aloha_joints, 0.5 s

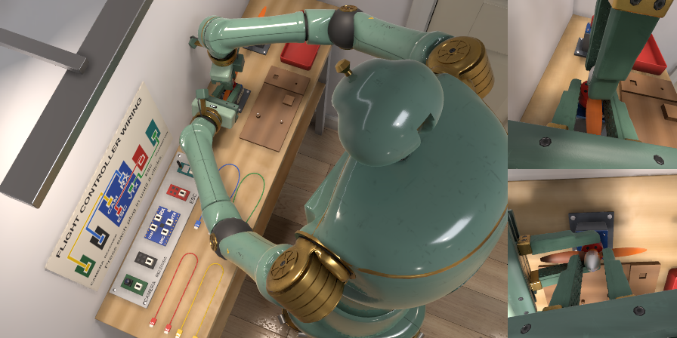R joints 62 14 -61 68 93 -117 57, 539 -111 102, -1 -1 -100, 44 -90 0, 25. L joints 40 1 -44 53 106 -48 -68, 537 -107 71, 25 -90 -35, -96 -26 0, 27. Torso joints 398. Base. Camera -36 372 1427, 26 -23 -94, -79 -61 -7
[0.695, 0.016, -0.770, 0.933, 1.857, -0.831, -1.186, 0.25, 1.085, 0.248, -1.067, 1.180, 1.623, -2.036, 0.991, 0.23, 0.398, 0.000, 0.000, 0.000]

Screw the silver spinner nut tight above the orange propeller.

[0.696, 0.015, -0.770, 0.930, 1.856, -0.831, -1.187, 0.16, 1.075, 0.245, -1.053, 1.183, 1.610, -2.043, -0.106, 0.22, 0.398, 0.000, 0.000, 0.000]
